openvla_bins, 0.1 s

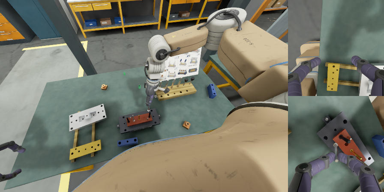R 33 40 575, -6 72 69, -43 61 -67, 2, tips 0 -9 145, 0 10 146. L -494 255 384, 0 56 83, -41 -76 51, 59, tips 0 38 146, 0 -38 146. Base. Head -24 56. Camera 634, 0 -56 -83

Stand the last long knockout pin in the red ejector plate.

123 136 124 127 127 127 0 128 128 128 128 128 128 128 128 128 128 128 128 119 128 128 128 128 128 128 128 128 128 128 128
